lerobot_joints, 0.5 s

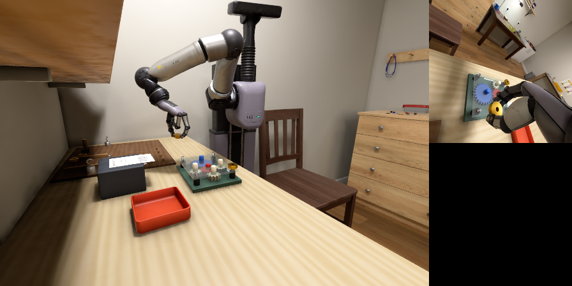R joints 130 2 -78 113 -110 98 24, 301 -383 908, 0 0 -100, 62 78 0, 22, tips 13 21 104, 20 55 105, 5 57 105, -8 36 47. Torso joints 645. Base. Camera 945 -478 1043, -92 32 -25, 33 95 0
{"j1.pos": 130.3, "j2.pos": 1.6, "j3.pos": -77.6, "j4.pos": 113.4, "j5.pos": -109.7, "j6.pos": 98.4, "j7.pos": 23.9, "grip.pos": 28, "thumb_x.pos": 13.2, "thumb_y.pos": 21.2, "thumb_z.pos": 103.9, "index_x.pos": 20.3, "index_y.pos": 55.4, "index_z.pos": 105.2, "middle_x.pos": 4.9, "middle_y.pos": 56.9, "middle_z.pos": 105.2, "ring_x.pos": -8.2, "ring_y.pos": 35.7, "ring_z.pos": 47.0, "t1.pos": 645.3, "forward.pos": 0.0, "left.pos": 0.0, "turn_left.pos": 0.0}

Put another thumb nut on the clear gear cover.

{"j1.pos": 125.4, "j2.pos": 3.7, "j3.pos": -70.4, "j4.pos": 113.9, "j5.pos": -105.6, "j6.pos": 93.6, "j7.pos": 18.2, "grip.pos": 10, "thumb_x.pos": 13.2, "thumb_y.pos": 36.2, "thumb_z.pos": 99.9, "index_x.pos": 18.3, "index_y.pos": 47.4, "index_z.pos": 103.2, "middle_x.pos": 4.9, "middle_y.pos": 47.9, "middle_z.pos": 102.2, "ring_x.pos": -8.1, "ring_y.pos": 34.9, "ring_z.pos": 47.7, "t1.pos": 645.3, "forward.pos": 0.0, "left.pos": 0.0, "turn_left.pos": 0.0}
